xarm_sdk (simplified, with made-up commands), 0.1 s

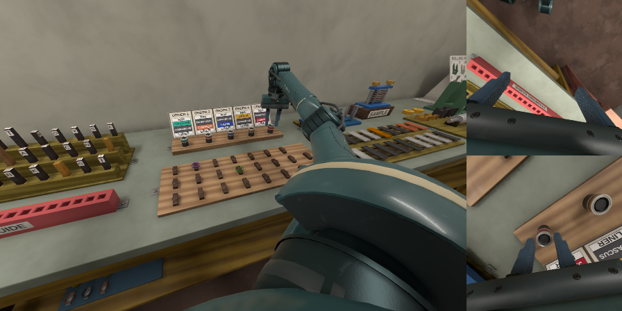R 409 -674 46, 0 0 -100, 78 63 0, 32. L 427 196 207, 0 0 -100, 0 100 0, 110. Base. Head -48 35. Camera 89 -65 332, 55 -60 -57, -74 -67 0
right.set_servo_cartesian([409.3, -674.3, 46.0, 179.7, 0.1, 128.9])
right.set_gripper_position(251)
left.set_servo_cartesian([427.3, 195.9, 207.0, -180.0, 0.0, -179.9])
left.set_gripper_position(850)
base.move(0.0, 0.0, 0.0)
head.move(-47.6, 35.0)

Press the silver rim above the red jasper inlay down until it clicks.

right.set_servo_cartesian([408.7, -673.3, 49.2, 179.8, 0.1, 128.9])
left.set_servo_cartesian([427.2, 196.0, 207.1, -180.0, 0.0, -179.9])
base.move(0.1, 0.1, 0.0)
